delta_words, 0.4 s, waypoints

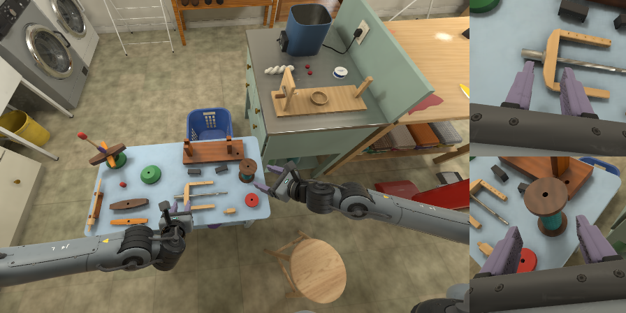R 106 623 218, -61 61 50, 63 0 77, 72. L -192 678 125, -10 72 68, 99 5 10, 36. Base. Camera 1565, 0 90 43, 100 0 0

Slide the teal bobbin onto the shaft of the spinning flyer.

R left 42 down 54 away 37 L down 37 away 28 tipaway 0 B500500500
